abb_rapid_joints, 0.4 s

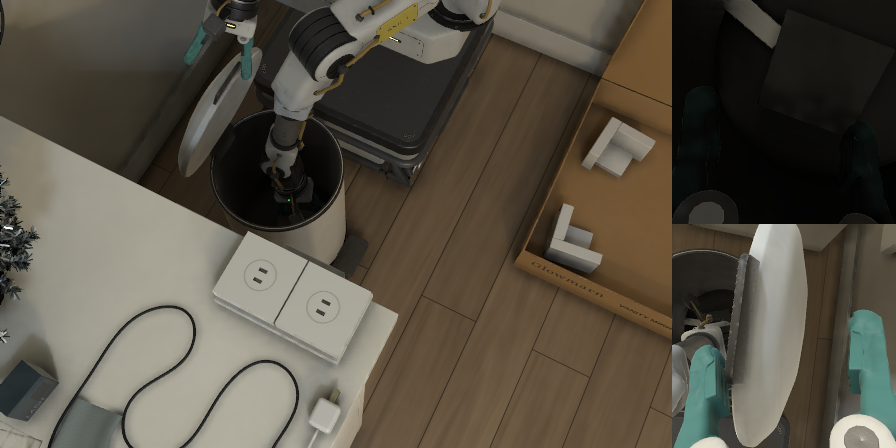R joints -20 -14 6 137 145 -33 26, 393 -86 607, 56 -10 -82, 33 -88 33, 72. L joints -28 86 3 81 -46 22 -85, 392 22 132, 6 21 -98, 38 -91 -17, 72. Torso joints 186. Camera 849 380 1546, -30 -18 -93, -46 89 -2
T_ROB_R: MoveAbsJ [-20.1,-14.3,5.9,136.8,145.1,-33.0,26.1], vmax, fine, tool0;
T_ROB_R: g_MoveTo 72.0;
T_ROB_L: MoveAbsJ [-28.5,86.4,3.4,80.6,-45.8,22.0,-85.2], vmax, fine, tool0;
T_ROB_L: g_MoveTo 71.8;
Set_torso [185.6];

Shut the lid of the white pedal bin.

T_ROB_L: MoveAbsJ [-27.6,79.3,4.4,87.6,-46.0,20.7,-85.7], vmax, fine, tool0;
